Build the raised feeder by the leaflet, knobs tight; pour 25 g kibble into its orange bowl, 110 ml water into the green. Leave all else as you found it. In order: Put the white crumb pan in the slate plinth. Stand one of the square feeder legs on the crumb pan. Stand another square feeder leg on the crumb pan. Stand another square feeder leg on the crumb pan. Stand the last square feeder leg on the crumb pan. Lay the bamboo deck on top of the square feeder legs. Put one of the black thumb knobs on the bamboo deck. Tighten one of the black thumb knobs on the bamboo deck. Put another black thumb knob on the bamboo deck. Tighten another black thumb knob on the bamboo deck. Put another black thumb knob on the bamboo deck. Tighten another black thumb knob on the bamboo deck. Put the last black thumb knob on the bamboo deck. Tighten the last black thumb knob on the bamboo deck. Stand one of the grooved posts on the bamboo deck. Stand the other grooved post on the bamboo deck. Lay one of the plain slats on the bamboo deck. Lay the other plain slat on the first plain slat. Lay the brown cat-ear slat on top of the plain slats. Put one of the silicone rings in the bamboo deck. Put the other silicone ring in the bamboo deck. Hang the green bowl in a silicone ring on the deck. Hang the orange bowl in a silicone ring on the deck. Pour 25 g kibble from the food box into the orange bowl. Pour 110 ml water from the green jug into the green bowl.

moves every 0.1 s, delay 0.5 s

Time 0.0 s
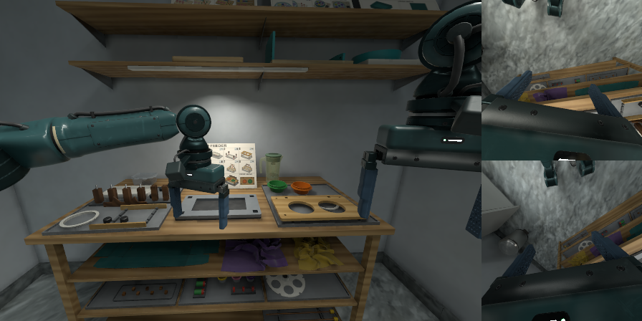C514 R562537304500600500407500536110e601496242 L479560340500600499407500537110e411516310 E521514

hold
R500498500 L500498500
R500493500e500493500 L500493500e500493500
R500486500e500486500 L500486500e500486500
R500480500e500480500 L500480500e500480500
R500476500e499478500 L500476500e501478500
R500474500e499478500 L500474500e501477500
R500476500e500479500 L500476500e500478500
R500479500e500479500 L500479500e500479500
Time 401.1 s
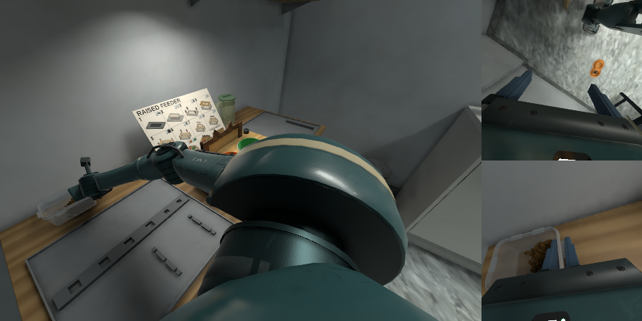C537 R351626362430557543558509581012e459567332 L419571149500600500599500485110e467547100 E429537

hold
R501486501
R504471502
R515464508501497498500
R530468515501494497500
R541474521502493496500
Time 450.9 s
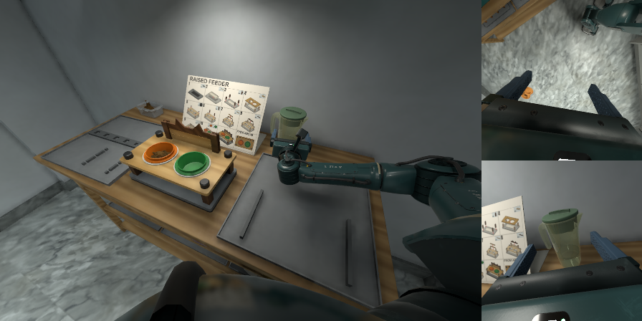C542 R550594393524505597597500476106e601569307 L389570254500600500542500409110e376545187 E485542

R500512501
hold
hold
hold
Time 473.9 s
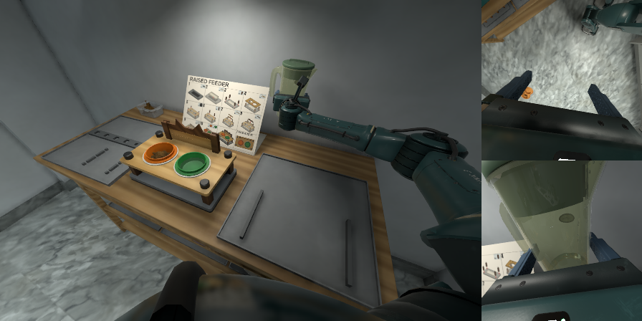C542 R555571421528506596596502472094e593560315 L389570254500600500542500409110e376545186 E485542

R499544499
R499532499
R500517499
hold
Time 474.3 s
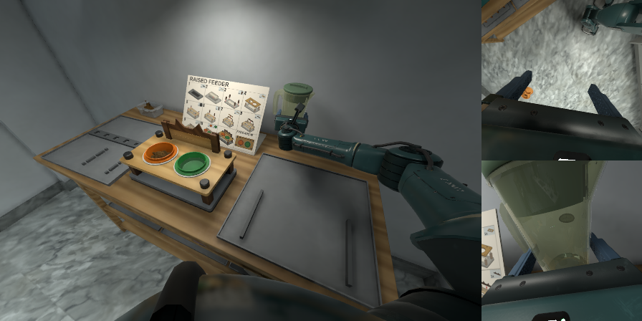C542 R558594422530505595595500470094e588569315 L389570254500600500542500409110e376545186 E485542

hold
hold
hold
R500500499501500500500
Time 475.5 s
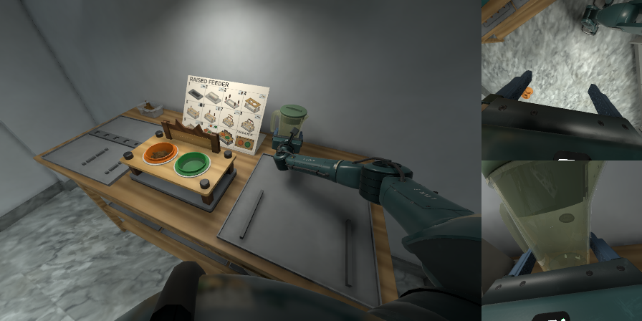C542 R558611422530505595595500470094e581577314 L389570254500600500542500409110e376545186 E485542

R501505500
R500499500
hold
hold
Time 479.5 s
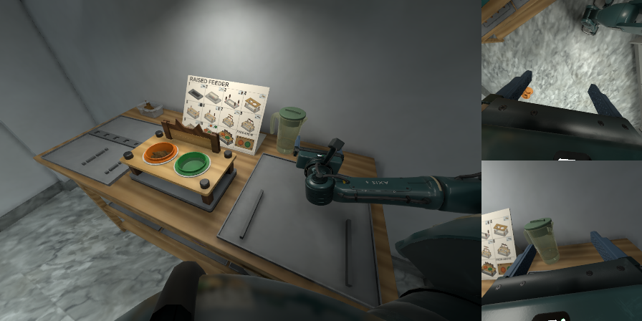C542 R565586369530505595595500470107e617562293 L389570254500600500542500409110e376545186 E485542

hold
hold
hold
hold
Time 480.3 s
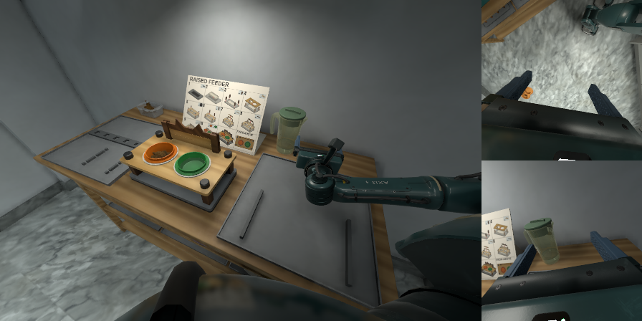C542 R565586370530505595595500470107e617562293 L389570254500600500542500409110e376545186 E485542

done
